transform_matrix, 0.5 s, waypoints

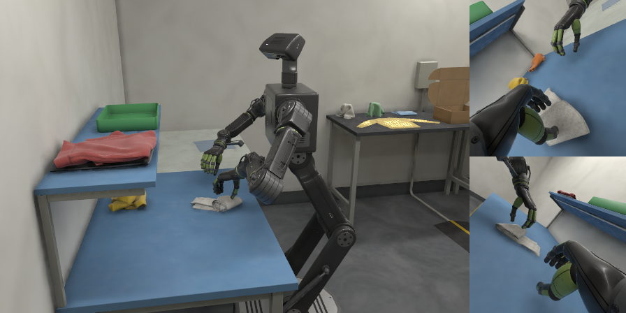R 341 -175 892, 21 44 -87, 36 80 49, 42, tips 15 18 125, 21 75 125, 4 76 125, -13 76 122, -28 78 110. L 288 59 882, 17 -13 -98, -77 61 -21, 44, tips 14 -17 124, 21 -76 126, 4 -76 125, -12 -76 122, -28 -78 109. Base. Camera 359 1653 1574, -6 -95 -31, -100 7 -1
right matrix: -0.910 0.356 0.210 0.341 0.414 0.797 0.439 -0.175 -0.011 0.487 -0.873 0.892; gripper: 0.042; thumb: 0.015 0.018 0.125; index: 0.021 0.075 0.125; middle: 0.004 0.076 0.125; ring: -0.013 0.076 0.122; little: -0.028 0.078 0.110
left matrix: -0.620 -0.767 0.166 0.288 -0.785 0.607 -0.127 0.059 -0.004 -0.209 -0.978 0.882; gripper: 0.044; thumb: 0.014 -0.017 0.124; index: 0.021 -0.076 0.126; middle: 0.004 -0.076 0.125; ring: -0.012 -0.076 0.122; little: -0.028 -0.078 0.109
base: 0.000 0.000 0.000

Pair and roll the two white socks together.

right matrix: -0.910 0.357 0.210 0.340 0.414 0.797 0.439 -0.175 -0.011 0.487 -0.873 0.892; middle: 0.004 0.075 0.125
left matrix: -0.621 -0.740 0.257 0.270 -0.784 0.588 -0.200 0.072 -0.003 -0.326 -0.946 0.847; gripper: 0.040; thumb: 0.015 -0.023 0.124; index: 0.021 -0.073 0.125; middle: 0.004 -0.075 0.125; ring: -0.012 -0.074 0.122; little: -0.027 -0.076 0.109
